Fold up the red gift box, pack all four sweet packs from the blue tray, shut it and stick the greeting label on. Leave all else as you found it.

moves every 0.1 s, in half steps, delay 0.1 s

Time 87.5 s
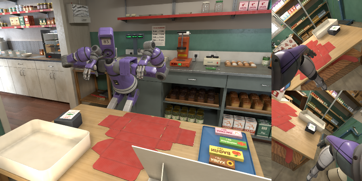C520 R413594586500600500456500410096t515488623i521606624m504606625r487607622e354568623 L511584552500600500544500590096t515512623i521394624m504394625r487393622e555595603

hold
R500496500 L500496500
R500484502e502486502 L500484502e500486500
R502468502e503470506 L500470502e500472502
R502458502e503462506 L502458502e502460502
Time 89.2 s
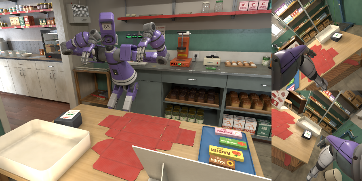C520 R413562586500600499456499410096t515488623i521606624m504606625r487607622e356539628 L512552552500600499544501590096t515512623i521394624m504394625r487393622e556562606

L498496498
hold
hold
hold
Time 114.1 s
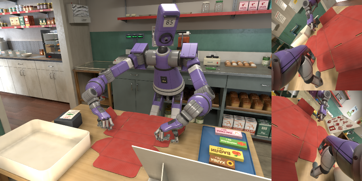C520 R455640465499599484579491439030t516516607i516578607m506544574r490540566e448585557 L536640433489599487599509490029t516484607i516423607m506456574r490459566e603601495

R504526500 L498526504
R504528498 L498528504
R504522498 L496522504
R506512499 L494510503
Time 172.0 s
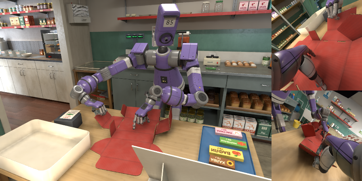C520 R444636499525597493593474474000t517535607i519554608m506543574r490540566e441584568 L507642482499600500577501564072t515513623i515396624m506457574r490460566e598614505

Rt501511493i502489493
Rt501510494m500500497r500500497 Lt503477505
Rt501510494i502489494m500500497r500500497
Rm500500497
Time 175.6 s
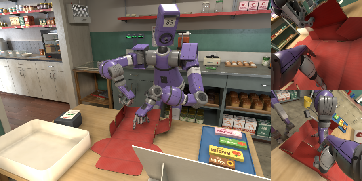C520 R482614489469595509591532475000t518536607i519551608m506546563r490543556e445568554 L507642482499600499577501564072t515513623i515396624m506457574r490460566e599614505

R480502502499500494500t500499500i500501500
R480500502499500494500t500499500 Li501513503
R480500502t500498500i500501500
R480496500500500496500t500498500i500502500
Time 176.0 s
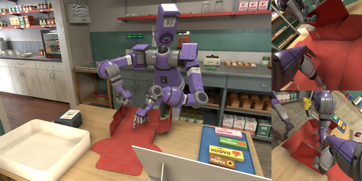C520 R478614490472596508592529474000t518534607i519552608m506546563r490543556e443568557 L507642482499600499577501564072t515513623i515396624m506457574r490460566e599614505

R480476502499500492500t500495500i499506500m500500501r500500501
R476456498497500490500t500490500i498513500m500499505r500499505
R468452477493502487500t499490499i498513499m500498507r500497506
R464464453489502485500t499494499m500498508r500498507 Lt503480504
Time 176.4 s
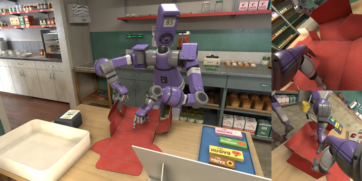C520 R473606488479598505594521473014t517525607i518564608m506544567r490541560e442566558 L507642482499600499577501564072t515513623i515396624m506457574r490460566e599614505

R466488429487504485500t499500500m500500506r500499505e519494470
R470512413485506487500t500503500m500500504r500500504
R472524407485506489500
R472530409485506491500
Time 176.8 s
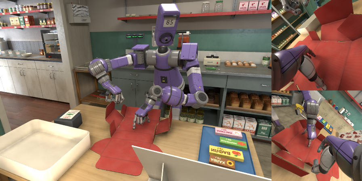C520 R467606472490599495594508468015t517525606i517568607m506543574r490540566e448567550 L507642482499600499577501564072t515513623i515396624m506457574r490460566e599614505

R477540424485504491500 Lt503479505
R481554440489504493500
R487564465 Lt503481504
R495568484496502500500
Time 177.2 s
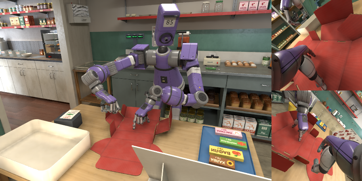C520 R464615459496599488594500465015t517526606i517568607m506543574r490540566e457570540 L507642482499600499577501564072t515513623i515396624m506457574r490460566e599614505

R497572492
R496568496 Lt502481504
R498564496 Lt502482504
R500556498 Lt502483504
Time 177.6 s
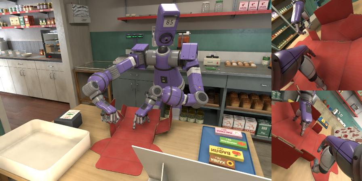C520 R464630458496599487594499465015t517526606i517568607m506543574r490540566e460577539 L507642482499600499577501564072t515513622i515396624m506457574r490460566e599614505

R500534498 Lt502484504
hold
Lt502485504
Lt502486504
Lt502486503
hold
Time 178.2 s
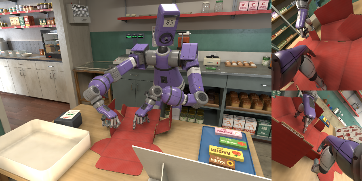C520 R464634458496599487594499465015t517526606i517568607m506543574r490540566e461579539 L507642482498600499577502564072t515514622i515397624m506457574r490460566e599614505

hold
hold
Lt502486504
hold
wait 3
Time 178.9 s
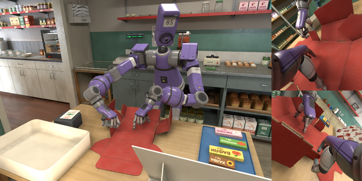C520 R464634458496599487594499465015t517526606i517568607m506543574r490540566e461579539 L507642482498600499577502564073t515515622i516397624m506457574r490460566e599614505

hold
hold
hold
Li502512503
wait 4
Lt501487503
Rt500501500i500499500
Rt501504500i501495500
Rt501504500 Li501512503
Rt500504500i500495500
Ri500495500
Rt500502500i500495500
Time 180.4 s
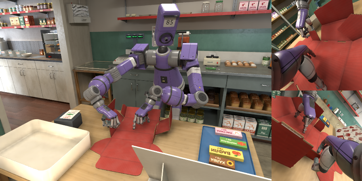C520 R464634458496599487594499465008t517530606i518562608m506543574r490540566e461579539 L507642482498600499577502564073t515515622i515397624m506457574r490460566e599614505

Rt500502500i500495500 Lt501488503
Rt500503500i500495500
Rt500504500i501495500
Rt500504500i501495500
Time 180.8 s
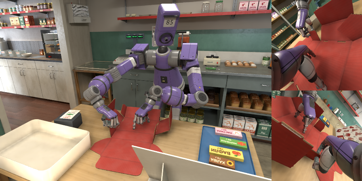C520 R464634458496599487594499465001t517533606i519556608m506543574r490540566e461579539 L507642482498600499577502564073t515515622i515397624m506457574r490460566e599614505

Rt500503500i500495500
Rt500503500i500497500
Rt500500499i500498499 Lt501489503
Rt501508495i502491494m500500498r500500498
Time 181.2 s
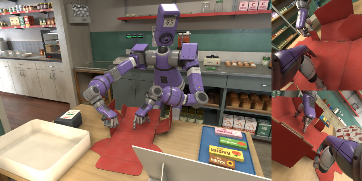C520 R464634458496599487594499465000t517536607i519552609m506543574r490540566e461579539 L507642482498600499577502564073t515515622i515397624m506457574r490460566e599614505

Rt502516490i503485488m500500497r500500497
Rt503519488i504482486m500500497r500500497
Rm500500497r500500497 Lt501489503
Rt503519488i504481485m500500497r500500497
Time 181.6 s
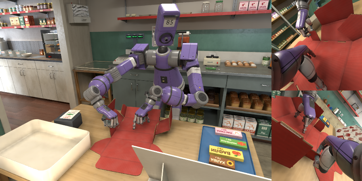C520 R464634458496599487594499465000t518538606i519552608m506543571r490540563e461579539 L506642482498600499577502564073t515515622i515397625m506457574r490460566e599614505

Rm500500497r500500497
R499494506504500502500m500500497r500501497
R507486517508500505500e472490520 Lt501490503
R508482527510500505500m500500497r500501498
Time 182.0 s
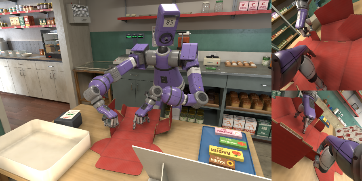C520 R465633459495599488594500465000t518538606i519552608m507543567r490541559e459578541 L506642482498600499577502564073t515515622i515398625m506457574r490460566e599614505

R509482533512500503500 Lt501490502
R509486535512500503500m500501498r500501498
R511490537512502503500
R512496539512502503500 Lt501491502
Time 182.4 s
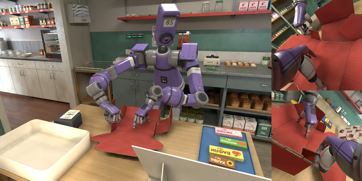C520 R467629466492600494594505466000t518538606i519552608m507544564r490542557e453577546 L507642482498600499577502563073t515515622i516397625m506457574r490460566e599614505

R512500539512504501500i505480484m500501499r500501499
R512506539510508501500
R515512537508512499500 Lt501492501i500512502
R517516536506516499500
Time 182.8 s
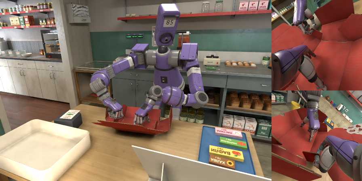C520 R470627473491600500592508462000t518538606i519552608m507545563r490543555e447577553 L507642482498600499577502563073t515515622i516397625m506457574r490460566e599614505

R519520534506520499500 Lt501493501
R521524532506526499500 Li500512503
R522528528504532498500e476504542
R524530526502534498500 Li500512503
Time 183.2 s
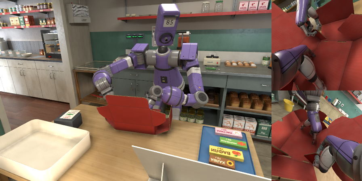C520 R475629480493600504584508447000t518538606i519552608m507545563r490543555e442579561 L506642482498600499578502563073t515515621i516397624m506457574r490460566e599614505

R522530522502532500500
R517524516502522498500
hold
R506510505504502498500
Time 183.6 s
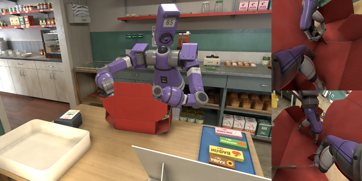C520 R478633484494600504573507432000t518538606i519552608m507545563r490543555e440579566 L506642482498600499578502563073t514515621i515397624m506457574r490460566e599614505

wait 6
R504516504
R504520504
R503526506504500500500
R503528506 Li500512503
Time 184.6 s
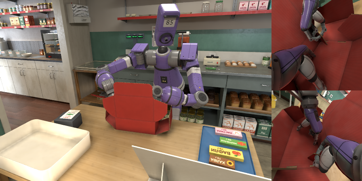C520 R478633483494600504573507431000t518538606i519552607m507545563r490543555e440580566 L506642482498600499578502563073t514515621i515397624m506457574r490460566e599614505

hold
Rt502519488i504481486
Lt502493502
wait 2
R500526504
R500528504 Li500511502
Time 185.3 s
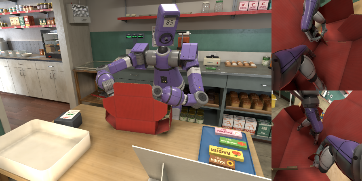C520 R479634484494600503573506432000t518537605i520551607m507545563r490543555e440580566 L506642482498600499578502563073t514515621i515397625m506457574r490460566e599614505

R500530504 Lt503492502
hold
hold
hold
R500530504
hold
Ri504482488
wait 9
Lt504493502
hold
hold
hold
Lt504493501
R500530504
hold
Lt504492502
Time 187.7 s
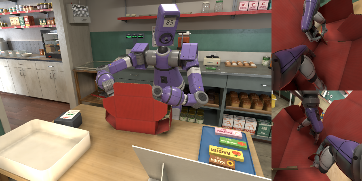C520 R479634484494600503573506431000t518537605i519551606m507545563r490543555e440580566 L507642482499600499578502563073t515515621i515397624m506457574r490460566e599614505

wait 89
R497530506 L502532500 B500500501
R493530507508502501500 L498532500500500498500 B499499504
R487530511508504501500 L492532501500502498500 B498498508
R481530514506506501500 L486532503500502498500 B498497513
R476530516506506499500 L482532504502504498500 B497497516
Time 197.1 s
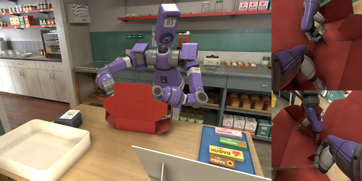C520 R479634484494600503572507431000t518537605i519551606m507545563r490543555e439580566 L507642482499600499578502563073t515515621i515397624m506457574r490460566e598614506

R474530516506508499500 L477532506502506498500 B496496519
R472530518506510501500 L475532506500506498500 B496496520
R472530520506508499500 L475532506500506498500 B497496520
R472530518508508499500 L477532506500506498500i501512503 B497496519
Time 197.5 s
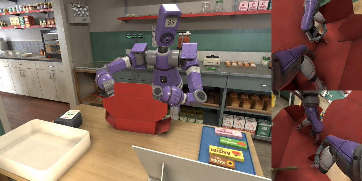C520 R479634484494600503572506431000t518537605i519551606m507545563r490543555e438580566 L507642482499600499578501563073t515515621i515397624m506457574r490460566e598614510

R474530516508508501500 L480532504500506498500 B497496518
R479530514506506501500 L484532503502504498500 B497497514
R485530511 L488532503502502498500 B498498511
R491530507 B499499506
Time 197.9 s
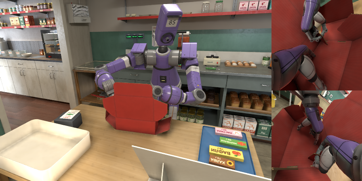C520 R479634484494600503573506432000t518536605i519551606m507545563r490543555e437579565 L507642482499600499577501563073t515515621i516396624m506457574r490460566e597613513

L500532500t504493502
hold
hold
L498504496500500500500i500512503
hold
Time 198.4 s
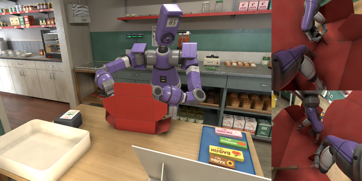C520 R479634484494600503573506432000t518536605i520551606m507545563r490543555e437579565 L507642482499600499578501563069t516512622i516400625m506457574r490460566e597613513

Li500509502
R500528504506502501500
R500530504 Li500503500
hold
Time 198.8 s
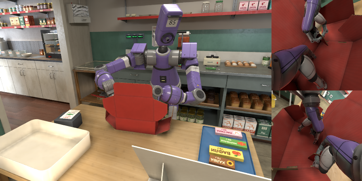C520 R479634484494600503572506431000t518536605i520551606m507545563r490543555e437579566 L506642482498600499577502563064t518510623i516404626m506457574r490460566e597613513

Li499502500
hold
Lt501499500
hold
hold
Lt501498500
hold
Lt502498500
Li500502501
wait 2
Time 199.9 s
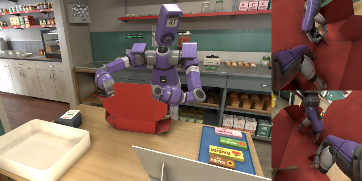C520 R479634484494600503572506431000t518536605i520551606m507545563r490543555e437579566 L506642482498600499578502563064t518509623i515404626m506457574r490460566e597613513

Li500501500
Li500500499
Li500499499
Li500498500
Li500499500
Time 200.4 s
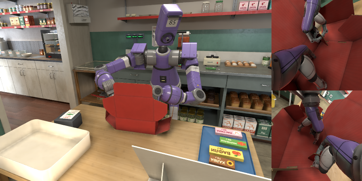C520 R479634484494600503572506431000t518536605i520551606m507545563r490543555e437579566 L506642482498600499578502563064t518509623i515403626m506457574r490460566e597613513

hold
hold
Li500499500
hold
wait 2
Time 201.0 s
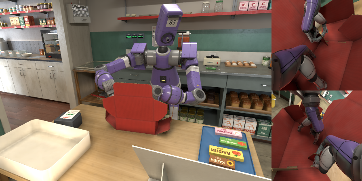C520 R479634484494600503572506431000t518536605i520551606m507545563r490543555e437579566 L507642482499600499577501563065t518509623i515402626m506457574r490460566e597613513

hold
Li501499499
Li501498499
hold
L498508498i500499500
hold
Li500501501
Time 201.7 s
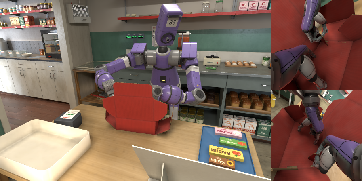C520 R479634484494600503572506431000t518536605i520551606m507545563r490543555e437579566 L506642482499600499577501563065t518509623i516400625m506457574r490460566e597613513

Li500502501
Li500502500
Lt501498501
Li499500500
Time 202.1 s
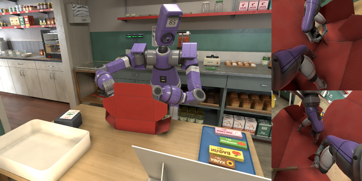C520 R479634484494600503572506431000t518536605i520551606m507545563r490543555e437579566 L506642482499600499577502563065t518509623i516401625m506457574r490460566e597613513

hold
Li500501500
Lt501499500
hold
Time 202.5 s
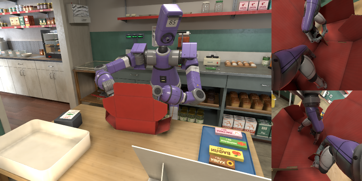C520 R479634484494600503572506431000t518536605i520551606m507545563r490543555e437579566 L506642482499600499577501563065t518509623i515401625m506457574r490460566e597613513

hold
L504488498500498500500
L508458501500496500500
L512424503500494500500t499502501i500497500
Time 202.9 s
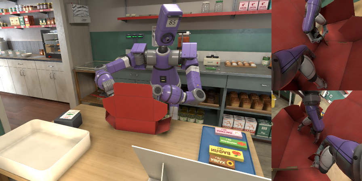C520 R479634484494600503572506431000t518536605i520551606m507545563r490543555e437579566 L507638482499600499576501564064t518508623i515402625m506457574r490460566e597612512

L516402505500492500500t497503501i500494499
L522398506502488498500t497503500i500494499
L532396505506482497500e489456469
L548412504515472493500e495452467
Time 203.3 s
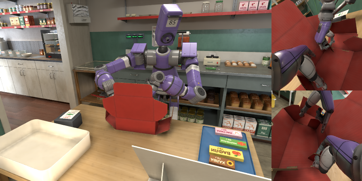C520 R479634484494600503572506431000t518536605i520551606m507545563r490543555e437579566 L512616484499600501570500571070t515512623i515396624m506457574r490460566e595605507

L570430504523458488500e509442463
L582446505528448484500i500498499e526430460
L586456504530444483500e542418460
L592466502526450484500e565412466
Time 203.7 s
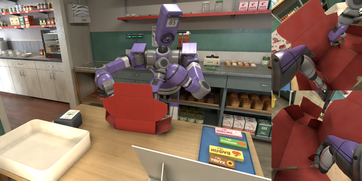C520 R479634484494600503572506431000t518536605i520551606m507545563r490543555e437579566 L529603487504598520540480589070t515512623i515398625m506457574r490460566e601591499

L602476499519456486500e588420480
L609490494509470493500e610436500
L611506490498486498500e633444520
L601530495488488503500e633456538
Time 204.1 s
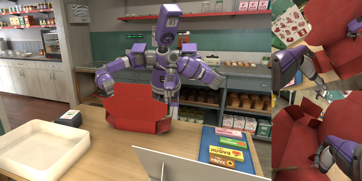C520 R479634484494600503572506431000t518536605i520551606m507545563r490543555e437579566 L552601487504596526518473595069t515512623i515399625m506457574r490460566e624577498

L584556506479480506500e620474549
L554580521473468512500e580512547
L525596530470458515500e535550535
L503598530475462514500e502566522
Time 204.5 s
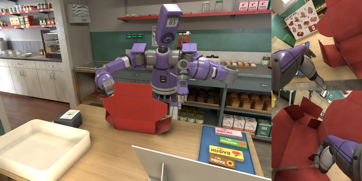C520 R479634484494600503572506431000t518536605i520551606m507545563r490543555e437579566 L564617490492599507497493600069t515512623i515399625m506457574r490460566e642579508

L490592523483474511500e487562513
L479582514491486507500
L473572508498496504500
L465550507500500504500
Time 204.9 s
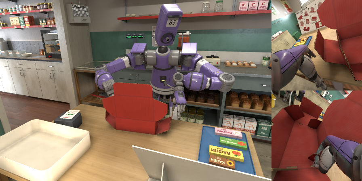C520 R479634484494600503572506431000t518536605i520551606m507545563r490543555e437579566 L560634494486599497485501599069t515512623i515399625m506457574r490460566e638591510

L459522510498500504500
L461500510491500505500
L467492509483500507500
L471490509478500504500
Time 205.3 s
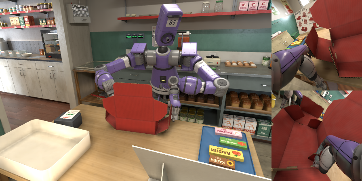C520 R479634484494600503572506431000t518536605i520551606m507545563r490543555e437579566 L552636496482598490485507599069t515512623i515399625m506457574r490460566e631596509

L469488509478498500500i500495498e451516488
L461490514484496501500i500494498e427476459
L469496511488492499500i500494498e410406428
L481498506492490497500i500495498e402374429
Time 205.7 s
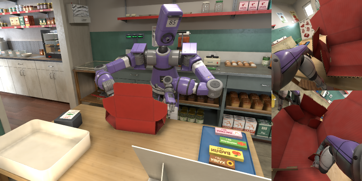C520 R479634484494600503572506431000t518536605i520551606m507545563r490543555e437579566 L546634499482596477482520596072t515512623i515394623m506457574r490460566e616590500

L486496499492488495500e396378448
L484494497492486495500e400410473
L476488496492486495500i500499500e405426487
L477484486500490498500e444436495
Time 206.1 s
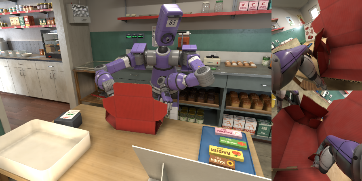C520 R479634484494600503572506431000t518536605i520551606m507545563r490543555e437579566 L542632499486594469473527593072t515512623i515394623m506457574r490460566e596569493

L480482474510496501500e490444497
L485482467514500503500i501500500
L487482463514502503500
L487486463510500501500t503498501i501501501
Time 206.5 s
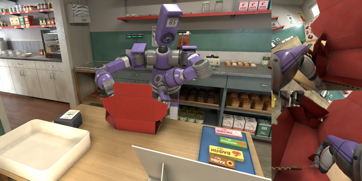C520 R479634484494600503572506431000t518536605i520551606m507545563r490543555e437579566 L539628494485596475472520594074t513514622i515393623m506457574r490460566e597560492

L485490463506498501500t503498501i500501501
L483490462504498502500m500499501
L485490463504500502500t503498501e510484501
L490494473t504498501
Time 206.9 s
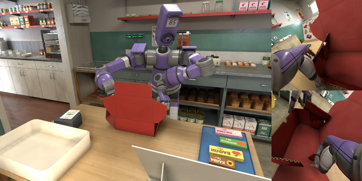C520 R479634483494600503572506431000t518536605i520551606m507545563r490543555e437579565 L536626486484596479472516594073t514513623i516394624m506456574r490460566e600557492

Lt504497501
hold
L496502496
hold
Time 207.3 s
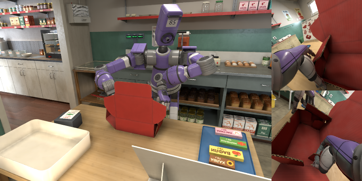C520 R479634483494600504572507431000t518536605i520551605m507545563r490543555e437579565 L536625485484596479472516595072t515512623i516394624m506456574r490460566e601557492

Lm499500501
hold
hold
Lm500500501
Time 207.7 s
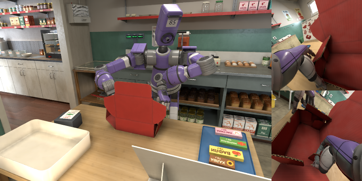C520 R479634483494600504572507431000t518536605i520551605m507545563r490543555e437579565 L536625485484596479472516595071t515512623i516394624m505456574r490460566e601557492

hold
Lt503499500
hold
Lm501500501
Lt502499500
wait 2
Lt503499500
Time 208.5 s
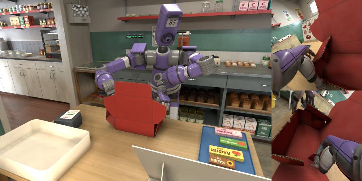C520 R479634483494600504572507431000t518536605i520551605m507545563r490543555e437579565 L536625485484596478472516595071t516511623i516394624m507457575r490460566e601557492

Lt503497500
hold
L496502498502498500500t503498501m499500500
Lt502498501
Lt501498500
